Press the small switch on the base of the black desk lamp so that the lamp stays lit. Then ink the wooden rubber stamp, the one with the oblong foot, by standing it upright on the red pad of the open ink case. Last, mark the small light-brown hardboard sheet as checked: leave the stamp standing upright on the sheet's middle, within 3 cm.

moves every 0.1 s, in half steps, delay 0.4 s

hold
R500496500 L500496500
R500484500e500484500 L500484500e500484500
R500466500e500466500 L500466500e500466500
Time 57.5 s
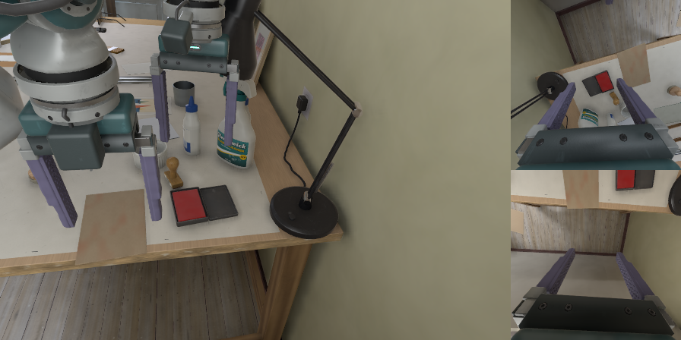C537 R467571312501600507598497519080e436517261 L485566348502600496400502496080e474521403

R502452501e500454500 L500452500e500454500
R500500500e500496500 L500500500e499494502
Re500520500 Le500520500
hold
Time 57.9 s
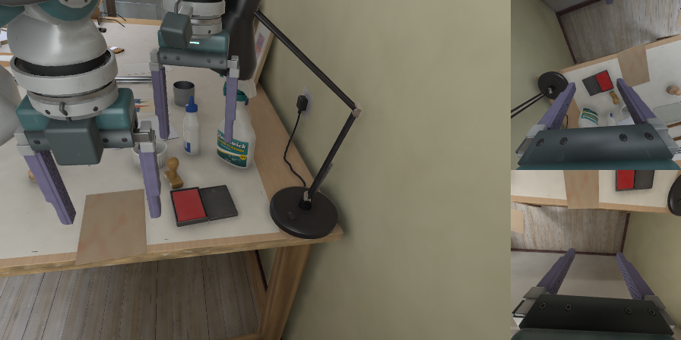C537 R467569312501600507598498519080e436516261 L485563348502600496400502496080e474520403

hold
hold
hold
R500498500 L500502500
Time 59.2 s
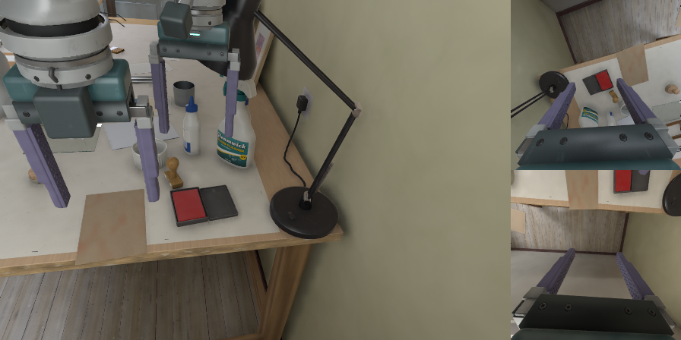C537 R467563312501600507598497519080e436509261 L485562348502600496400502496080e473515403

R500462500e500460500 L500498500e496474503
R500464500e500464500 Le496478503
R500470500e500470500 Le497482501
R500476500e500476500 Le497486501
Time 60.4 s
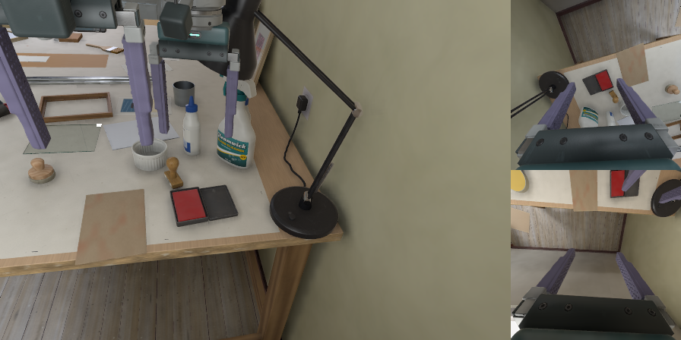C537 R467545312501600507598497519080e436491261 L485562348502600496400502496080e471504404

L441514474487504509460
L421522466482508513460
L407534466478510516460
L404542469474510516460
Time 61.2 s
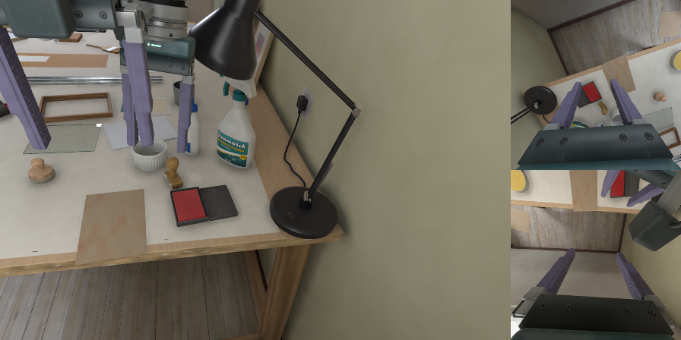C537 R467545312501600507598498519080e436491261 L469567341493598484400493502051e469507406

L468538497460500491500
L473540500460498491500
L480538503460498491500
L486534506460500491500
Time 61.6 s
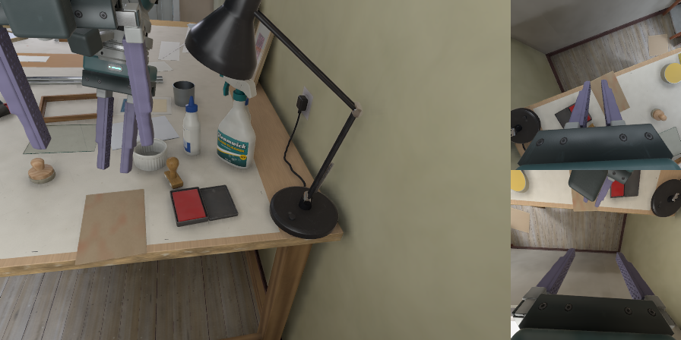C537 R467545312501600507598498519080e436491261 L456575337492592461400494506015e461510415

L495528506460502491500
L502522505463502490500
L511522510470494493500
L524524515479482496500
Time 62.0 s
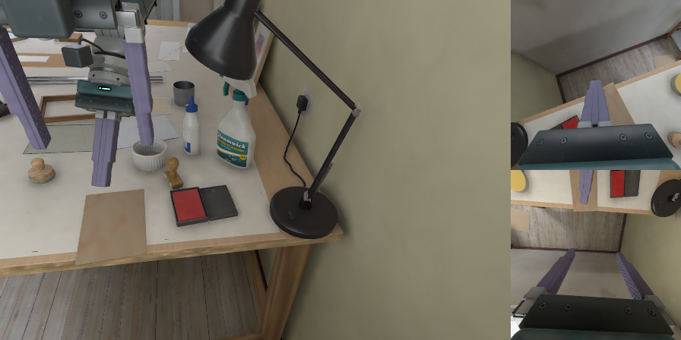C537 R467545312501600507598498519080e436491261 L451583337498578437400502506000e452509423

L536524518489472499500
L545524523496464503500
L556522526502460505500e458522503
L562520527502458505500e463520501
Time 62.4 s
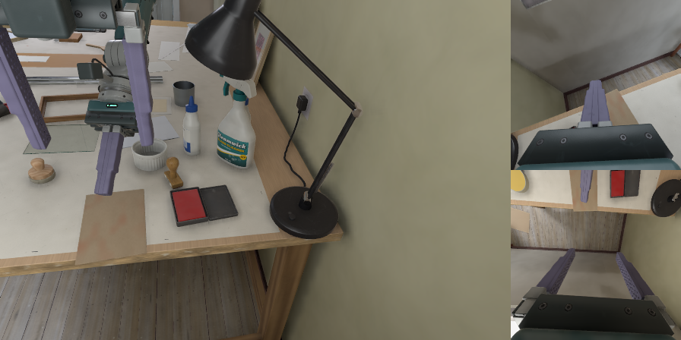C537 R467545312501600507598498519080e436491261 L451588339503560420401510504000e444513426

L570516527502458505500e461524498
L573512528502458505500
L578510528502460505500
L579510529502460505500
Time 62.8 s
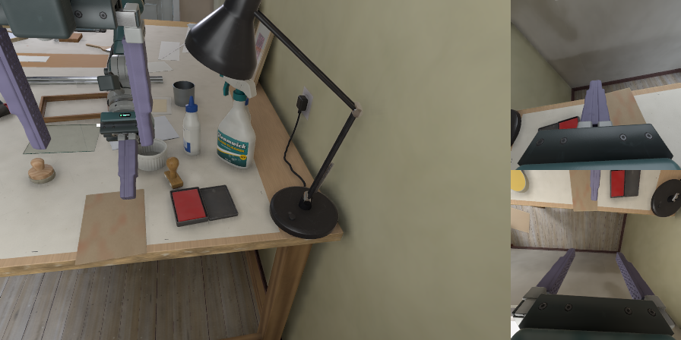C537 R467545312501600507598498519080e436491261 L459593343521556420402508481000e435519427

L583510531502458505500
L581508530502458505500e458548463
L580508532502458505500e467550454
L580508532502460505500e475552447
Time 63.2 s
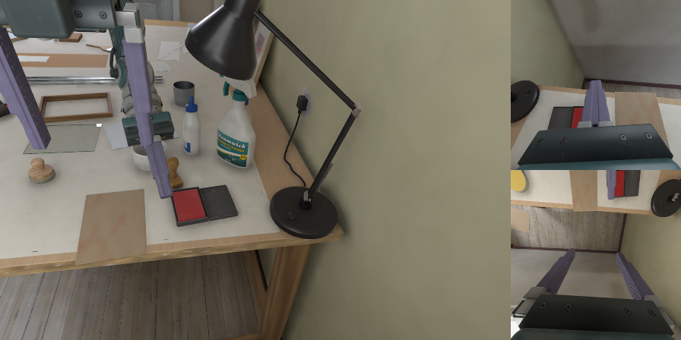C537 R467545312501600507598498519080e436491261 L474596349540558429411505454000e427524426

L580508532502460505500e483554437
L580508532502460505500e493552429
L576508532502460505500e503546428
L572508530502462505500e514540429
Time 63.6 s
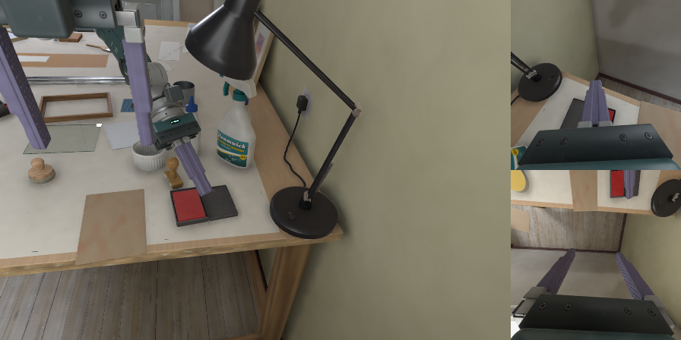C537 R467545312501600507598497519080e436491261 L490597355556561443428502431000e419533419

L562506525503468504500e518532438
L546504519503474504500e518522451
L529502513501482503500
L518500509502490501500
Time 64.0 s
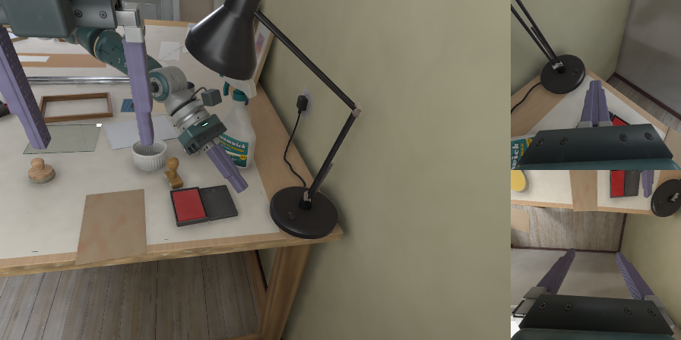C537 R467545312501600507598497519080e436491261 L506599362567564461450500414000e418543406

L509500505
hold
hold
hold
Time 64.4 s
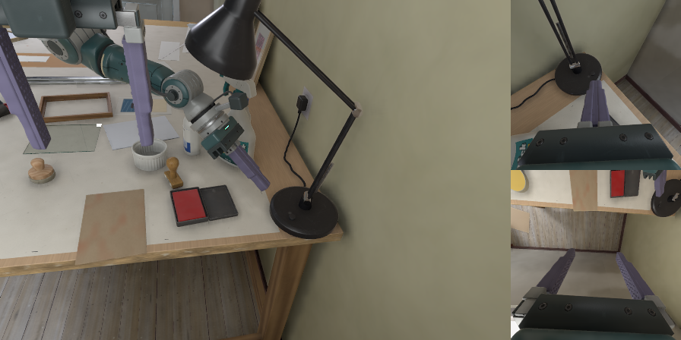C537 R467545312501600507598497519080e436491261 L516600366571566475467499406000e422547396

L511508497
L524520492
L545532487
L556542483
L557542482
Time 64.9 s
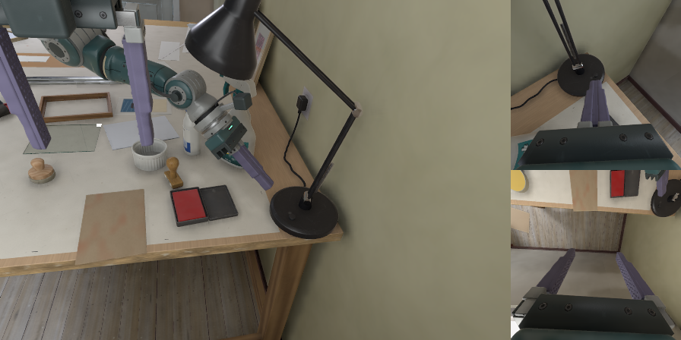C537 R467545312501600507598497519080e436491261 L517600367571566476468500405000e423548395

L546538485
L529534492
L514528498
L504522500
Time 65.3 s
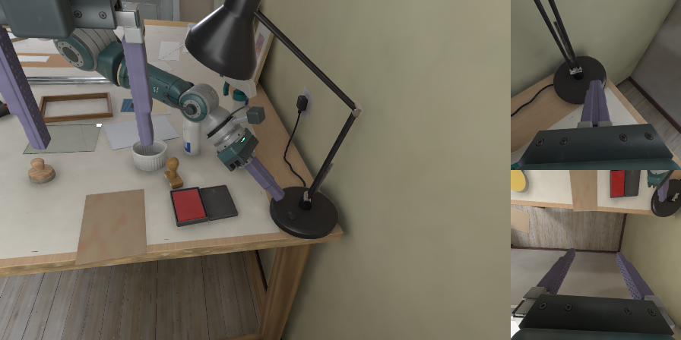C537 R467545312501600507598497519080e436491261 L525606364571566476468500405000e432548391

L502516501
hold
hold
hold
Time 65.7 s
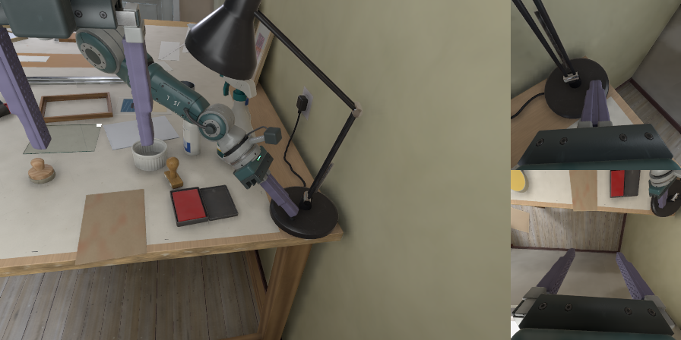C537 R467545312501600507598497519080e436491261 L532613362571566476468500405000e442546387

L488492501
L480476503499500502540
L465462511501500494540
L451454522505502482540
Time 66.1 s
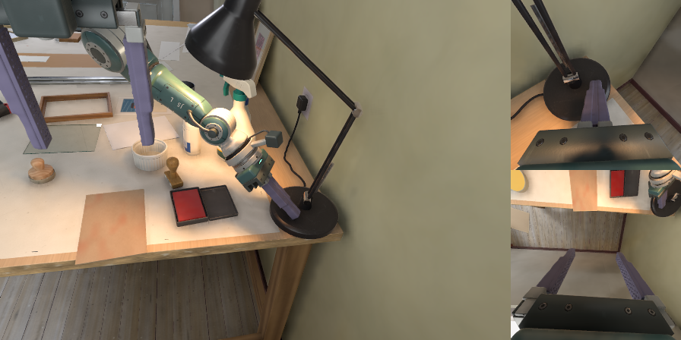C537 R467545312501600507598497519080e436491261 L533614363572565476468500405000e444545387

L428458531506502471540e384514520
L413464539506502467540e376504518
L403470545507502477540e380492520
L398474547508502493537e389480520
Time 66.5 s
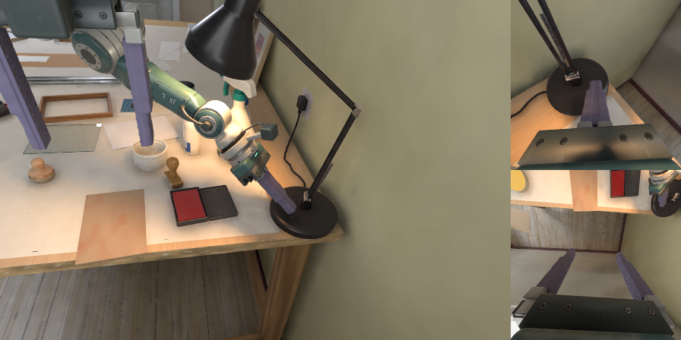C537 R467545312501600507598498519080e436491261 L530610363572565476468501405002e437547389

L394478545506502514500e397472513
L390482545504500531500
L387482546503500538500
L387484546502500539500
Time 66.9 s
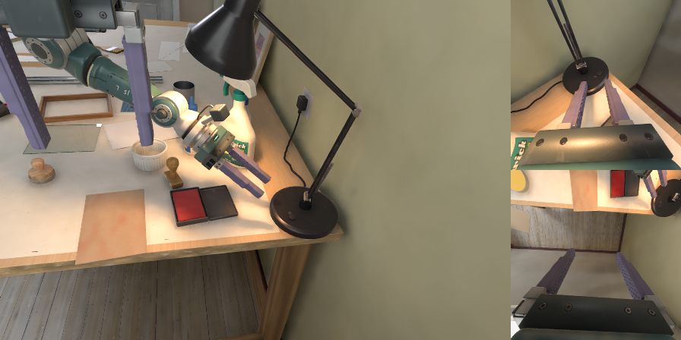C537 R467545312501600507598498519080e436491261 L513603370582552477467511406038e414548393

L391488543502500539500
L402492538503500538500
L425504529503500529500
L450514519502500519500
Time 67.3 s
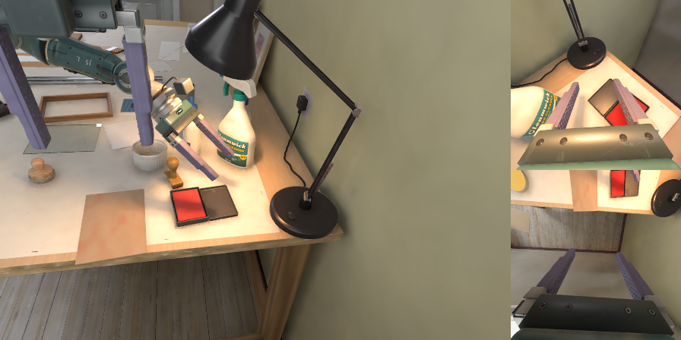C537 R467545312501600507598498519080e436491261 L491599379572566479465508407066e395542395

L475518510
L491516504
L498510499
hold
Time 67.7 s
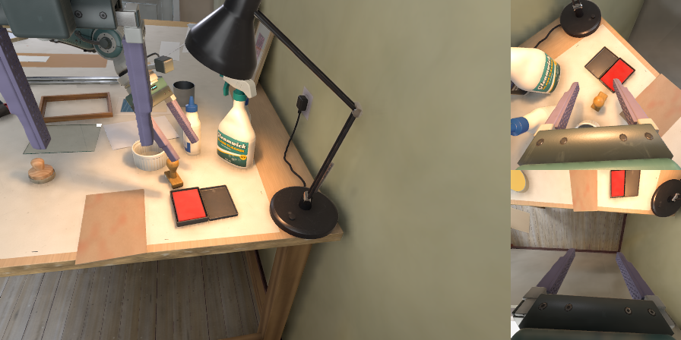C537 R467545312501600507598498519080e436491261 L472597387554582480464501407066e386533401

hold
hold
L500512500
L500526500
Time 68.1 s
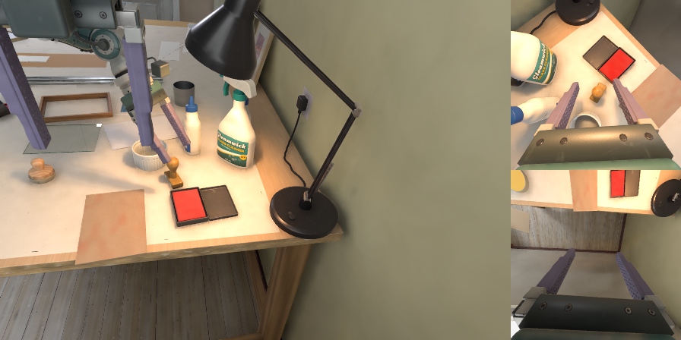C537 R467545312501600507598497519080e436491261 L468600388551584480464500407066e385532401

L499540497
L499546497
L498544499
L500534500500500500460
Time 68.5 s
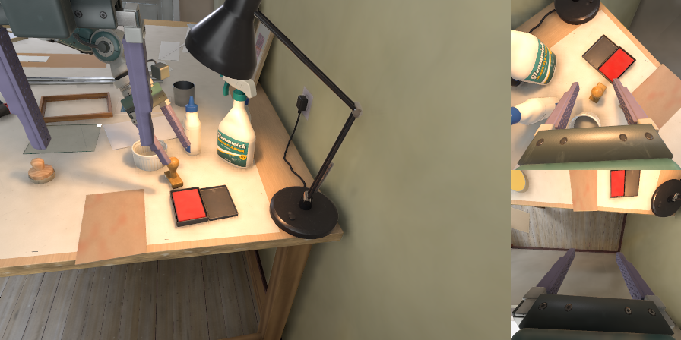C537 R467545312501600507598497519080e436491261 L468602388551584480464500407066e385532401

L500524500500500500460
L500514500500500500460
L500506500500500500460
L500502500500500500460
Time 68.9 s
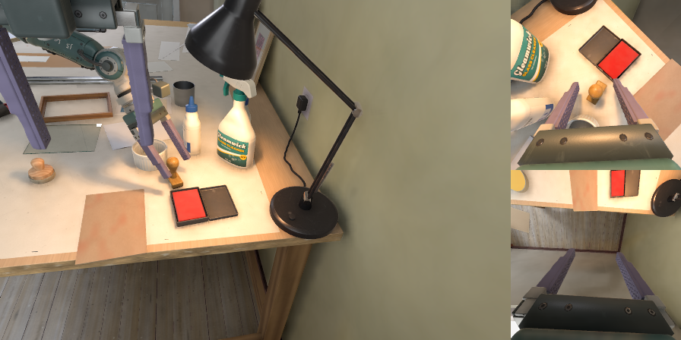C537 R467545312501600507598497519080e436491261 L468611387551584480464500407066e388535400

L500500500500500500460
L499500502500500500463
hold
hold
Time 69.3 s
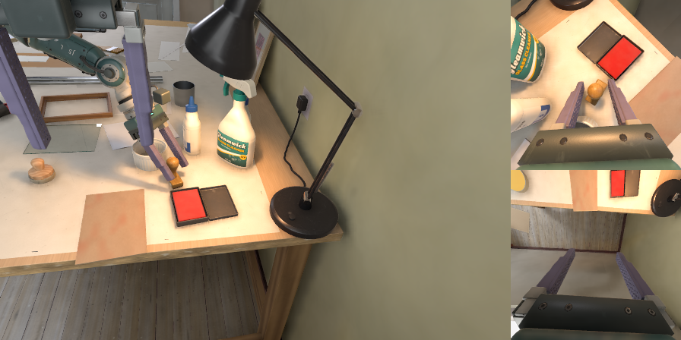C537 R467545312501600507598497519080e436491261 L468613387551583480464500407041e389536400

hold
L501486498
L502470496500502500500
L505450491500504500500
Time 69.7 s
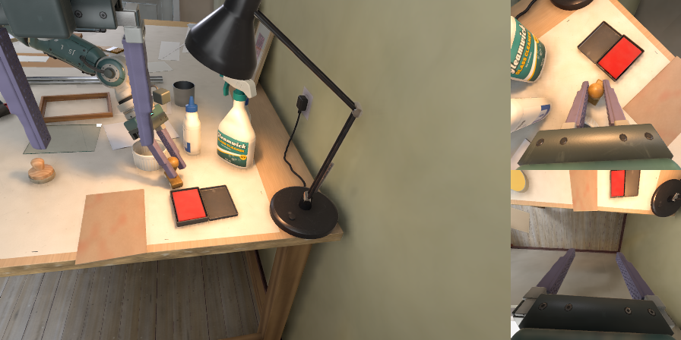C537 R467545312501600507598497519080e436491261 L468613387552583480464500407026e389536400

L510440480500508500500
L526452453500512500500
L542472427500514500500
L547494416500512500500
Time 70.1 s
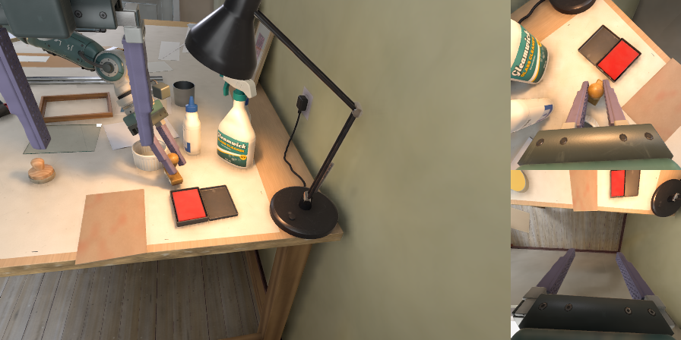C537 R467545312501600507598497519080e436491261 L468609387551583480463500407026e388535400

L541508424500510500500
L529520447498508499500
L517526471
L506522488
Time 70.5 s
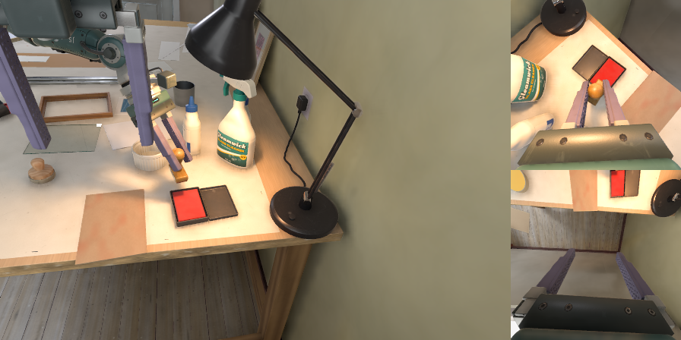C537 R467545312501600507598497519080e436491261 L475601376549584476456500410026e390537399

L501514494
L501508498
hold
L500500500
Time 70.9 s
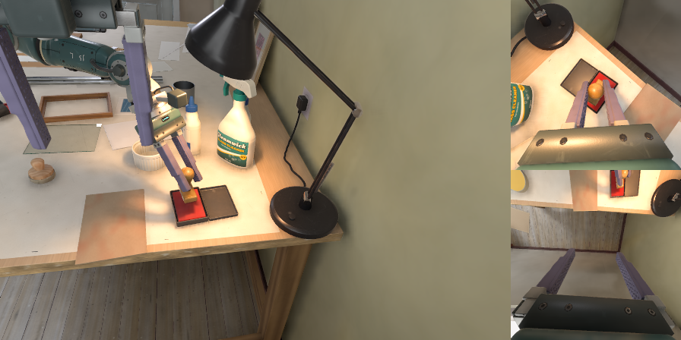C537 R467545312501600507598497519080e436491261 L480605367548583473452500412026e397543393

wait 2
L500508500
L499514502
L500518500
L502516501
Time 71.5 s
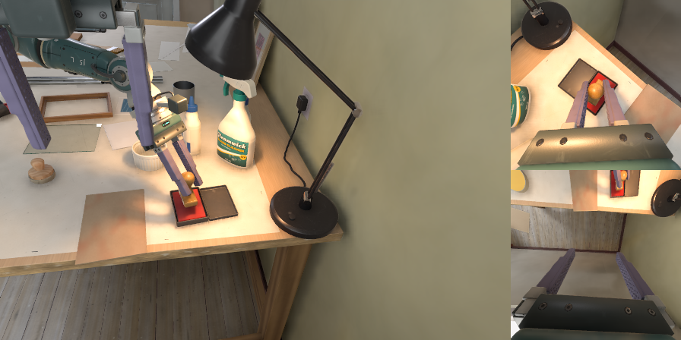C537 R467545312501600507598497519080e436491261 L480606366549583473452500412026e398544392

L502512501
L500508500502500501526
hold
hold
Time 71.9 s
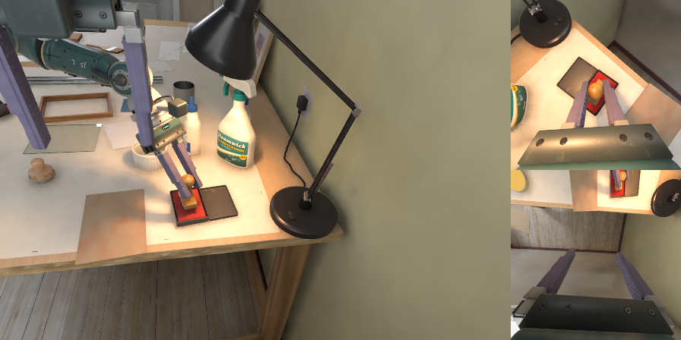C537 R467545312501600507598497519080e436491261 L480609367549583473452500412026e398544392

hold
hold
hold
hold
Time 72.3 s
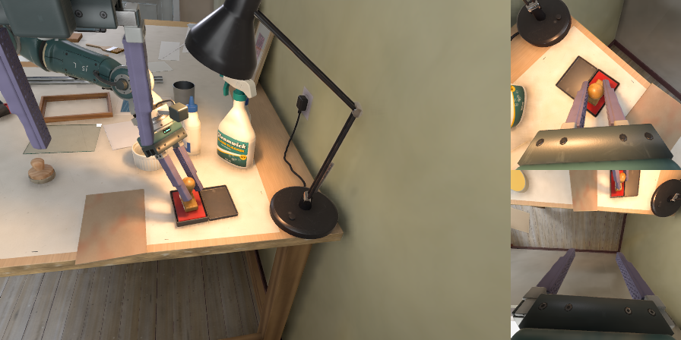C537 R467545312501600507598497519080e436491261 L480610367548583474452500412026e399545392

hold
hold
hold
L500500500500500500460
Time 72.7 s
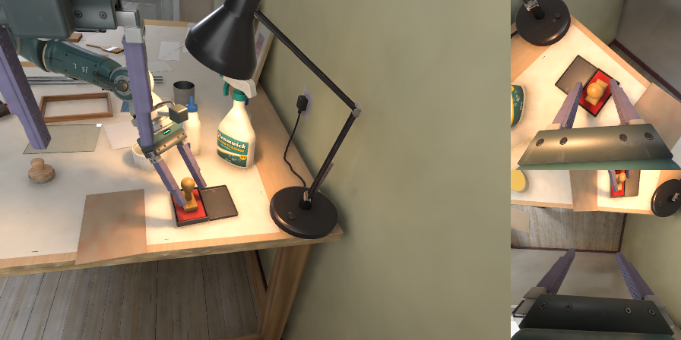C537 R467545312501600507598497519080e436491261 L480611367548584474452500412052e399545392

L500500500500500500460
L500500500500500500460
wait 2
L500500500500500500460
L500500500500500500466
hold
L500492500
L500478500
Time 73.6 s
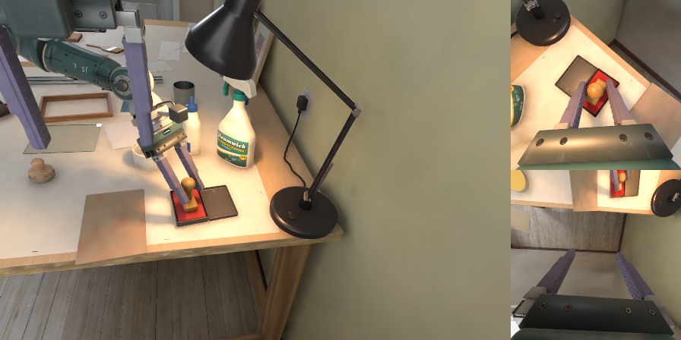C537 R467545312501600507598497519080e436491261 L480611367548584474452500412033e399545392

L490464497500508500500
L474454489498518499500
L448460478498528499500
L422476464500534500500
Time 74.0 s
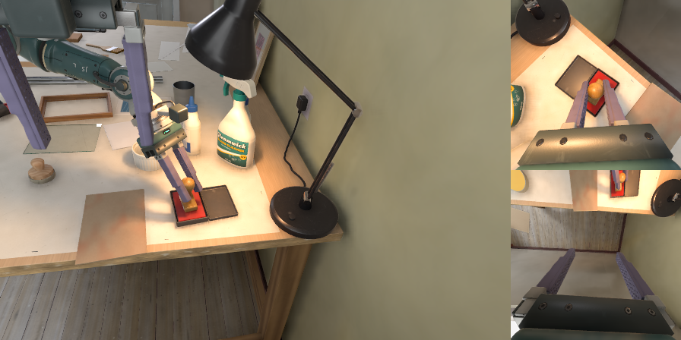C537 R467545312501600507598497519080e436491261 L480610367548584474452500412026e399545392

L403492457500538500500
L396498454499538502500
L402506459499536502500
L413516464499532502500
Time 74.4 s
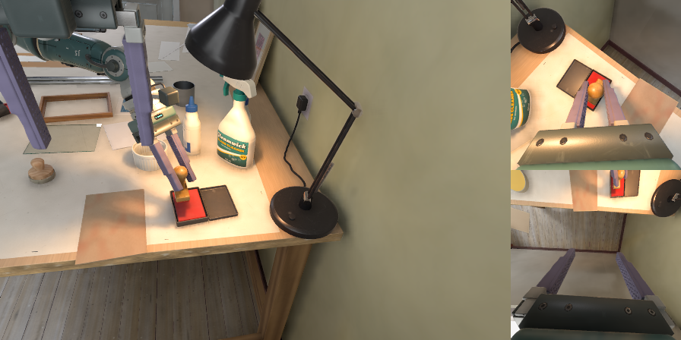C537 R467545312501600507598497519080e436491261 L475602364546583469443500418026e395541396

L435526474500524500500
L461534484
L481534493500504500500
L495524497
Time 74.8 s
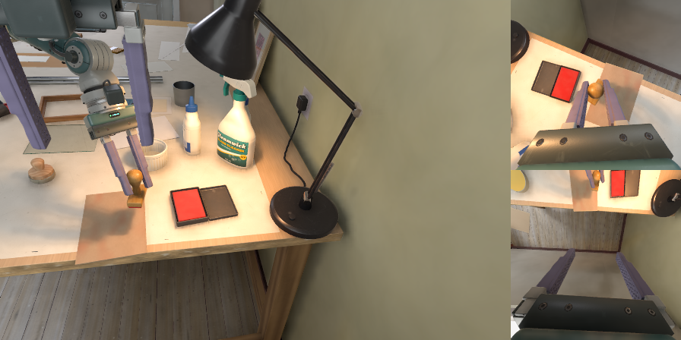C537 R467545312501600507598498519080e436491261 L455601356536584459424500435026e385533401

L498512499
hold
hold
hold
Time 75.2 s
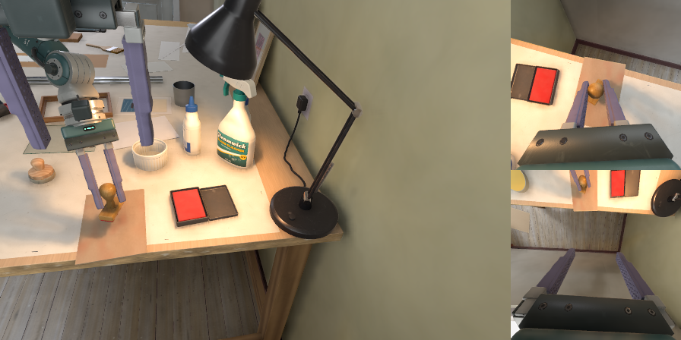C537 R467545312501600507598498519080e436491261 L445607352531584455417500444026e384531402

L499508502
L499514502
L499516502
L499514502
L499512502
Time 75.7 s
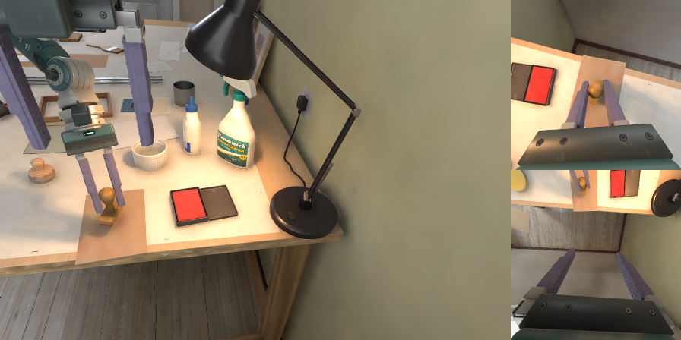C537 R467545312501600507598497519080e436491261 L445609352531584455417500444026e384531402

L500508500500500500540
L500504500500500500540
L500502500500500500540
L500500500500500500540
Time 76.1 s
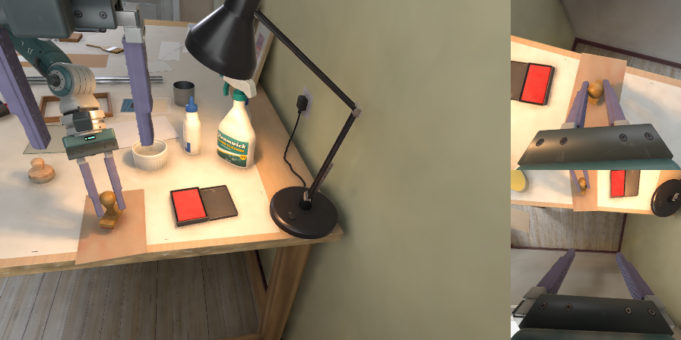C537 R467545312501600507598497519080e436491261 L445612352531584455417500444026e385532402

L500500500500500500540
L500500500500500500540
L500500500500500500537
hold
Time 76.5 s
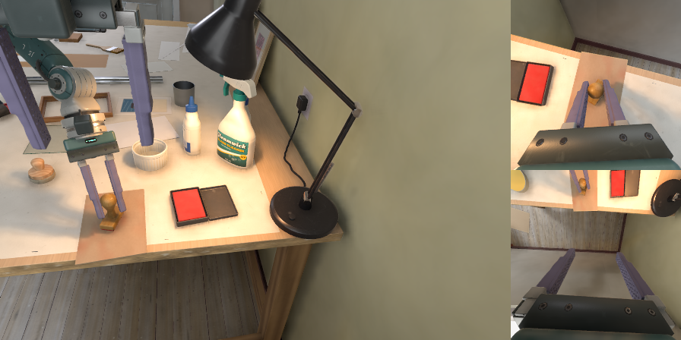C537 R467545312501600507598497519080e436491261 L445613352531584455417500444026e386532402

hold
hold
hold
hold
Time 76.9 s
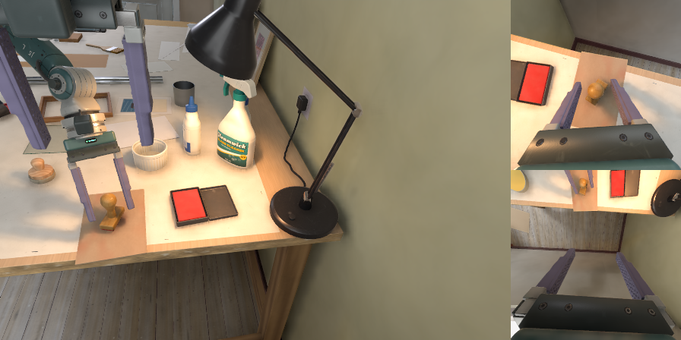C537 R467545312501600507598497519080e436491261 L445613352531584455417500444061e386532402

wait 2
L495488506
L491472513
L492452525
L502436530
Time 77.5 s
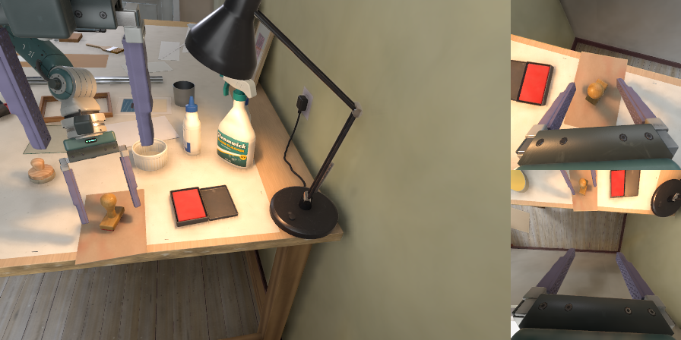C537 R467545312501600507598497519080e436491261 L445613352531584455417500444080e386532402

L532426525e510476539
L562426516
L580434507
L577442503
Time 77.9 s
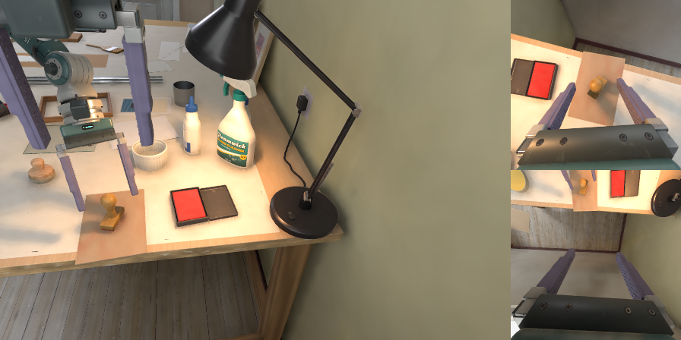C537 R467545312501600507598497519080e436491261 L444606355531584455417500444080e384529405

L562454502
L544468502
L526482502
L516490499
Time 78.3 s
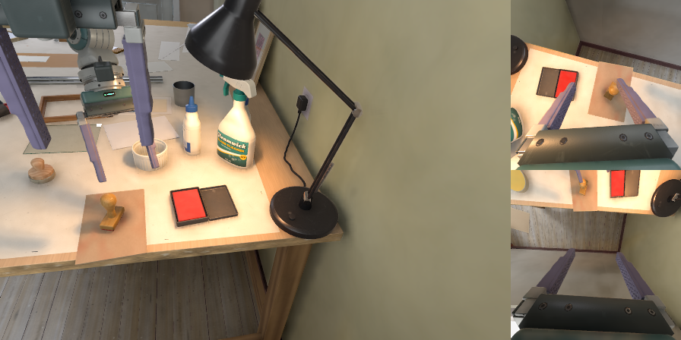C537 R467545312501600507598497519080e436491261 L456592359531584455417500444080e388527411

L507496499
hold
hold
hold
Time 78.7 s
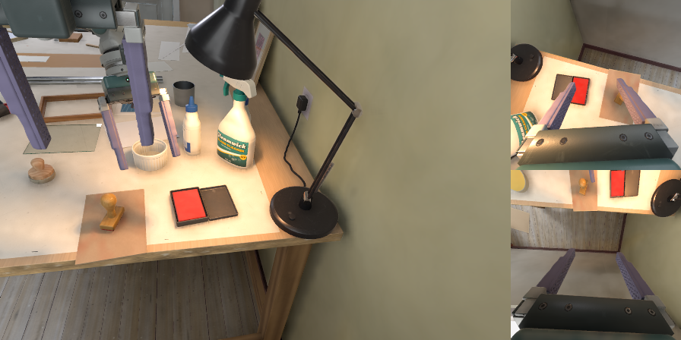C537 R467545312501600507598497519080e436491261 L464586359531584455417500444080e397531414

hold
hold
hold
hold
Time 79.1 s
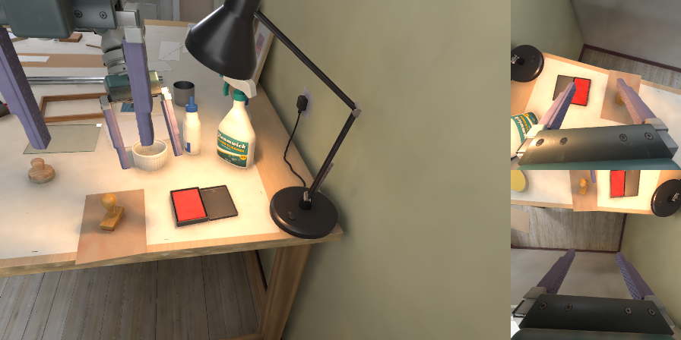C537 R467545312501600507598497519080e436491261 L464586359531584455417500444080e398531414

hold
hold
hold
hold
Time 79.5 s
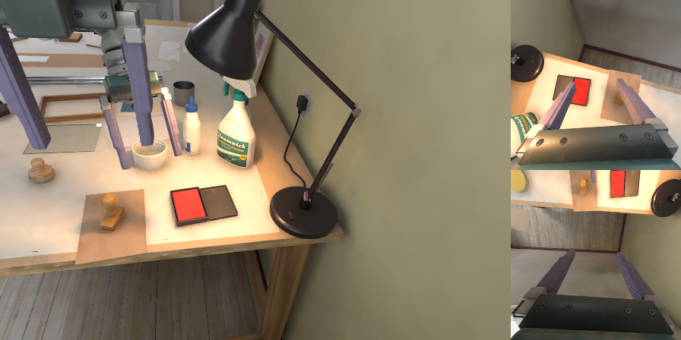C537 R467545312501600507598497519080e436491261 L464586359531584455417500444080e398531414

done
